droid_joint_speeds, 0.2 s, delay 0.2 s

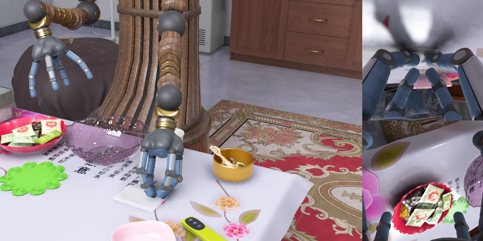R joints -23 -8 12 116 23 -98 -17, 486 -79 148, 8 40 -91, 82 49 28, 195, tips 0 -110 179, 109 0 179, 0 109 179, -109 0 179. L joints 6 19 26 60 3 -39 -67, 784 510 24, 61 21 -76, -70 58 -41, 22, tips 0 21 178, 20 0 177, 0 -21 179, -21 0 179. Torso joints 232. Camera 1801 1120 778, -81 -43 -41, -47 88 1

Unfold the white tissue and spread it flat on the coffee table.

[0.00, 0.00, 0.00, 0.00, 0.00, 0.00, 0.00, 0.00, 0.000, 0.000, 0.000, 0.000, 0.000, 0.000, 0.000, 0.000, 0.000, 0.000, 0.000, 0.000, -0.01, -0.02, 0.00, 0.02, 0.00, 0.00, 0.01, 0.95, 0.000, -0.017, -0.013, -0.031, 0.003, -0.021, 0.000, 0.030, -0.021, 0.030, 0.000, -0.021, 0.000]
